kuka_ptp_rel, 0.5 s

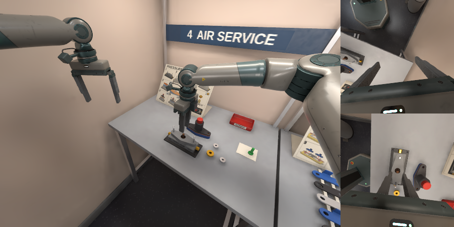R joints 105 18 -103 95 -76 81 16, 601 -31 974, 0 0 -100, 85 -53 0, 36. L joints 130 46 -122 93 117 -88 38, 611 344 1112, 0 0 -100, 0 100 0, 128. Torso joints 664. Base. Camera 143 7 1403, 80 5 -60, 7 -100 0

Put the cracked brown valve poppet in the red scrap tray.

R: PTP_REL {A1 -2.54, A2 -0.13, A3 -1.47, A4 0.57, A5 -3.07, A6 -2.35, A7 0.89}
